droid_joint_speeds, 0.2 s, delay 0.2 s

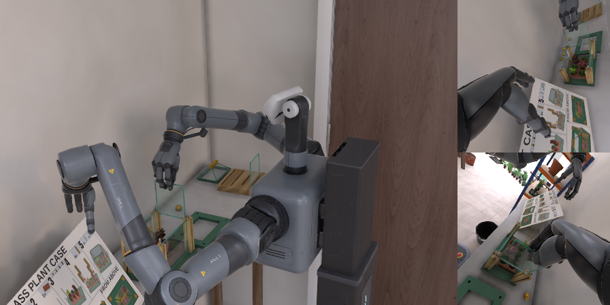R joints 77 58 -46 116 114 -70 -17, 465 16 248, -1 7 -100, -5 100 7, 0, tips 17 39 123, 24 54 125, 6 54 124, -13 42 57. L joints 16 81 32 110 108 -100 -9, 450 399 333, 1 -1 -100, -76 64 -1, 96, tips 17 13 122, 29 -106 123, 6 -107 125, -18 -107 121. Torso joints 573. Camera -452 1289 1015, 44 -81 -39, -88 -47 -3

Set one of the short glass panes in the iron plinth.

[-0.10, 0.01, -0.04, 0.05, -0.07, 0.07, -0.04, 1.00, 0.000, 0.000, 0.000, 0.000, 0.000, 0.000, 0.000, 0.000, 0.000, 0.000, 0.000, 0.000, 0.01, 0.01, -0.01, 0.00, 0.00, 0.01, 0.00, 0.00, 0.000, 0.000, 0.000, 0.000, 0.000, 0.000, 0.000, 0.000, 0.000, 0.000, 0.000, 0.000, 0.000]
